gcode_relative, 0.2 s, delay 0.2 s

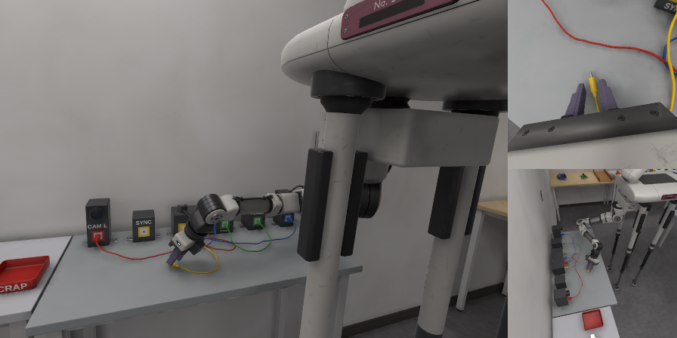R 581 333 30, 42 38 -82, 66 -75 -1, 26. Base. Camera -228 430 468, 91 -38 -18, -38 -92 6

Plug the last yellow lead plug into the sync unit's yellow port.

G91 G1 X0.4 Y0.1 Z-1.1
